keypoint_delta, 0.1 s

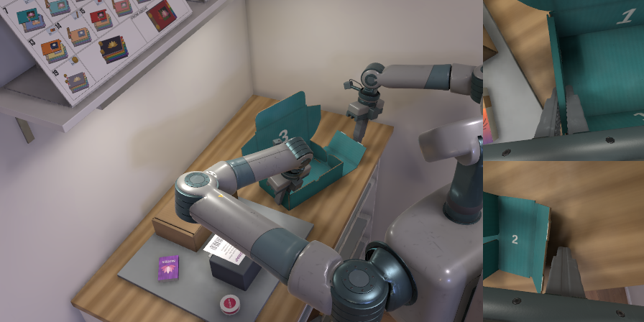R 295 1140 1354, -18 97 -13, 79 22 58, 0. L 19 1143 1117, -20 94 26, 80 0 60, 9. Base. Camera 1161, -6 66 75, 100 9 0

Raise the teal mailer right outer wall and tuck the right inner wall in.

R491487486464482474483497488 L502503501496500497503500502 B500500500
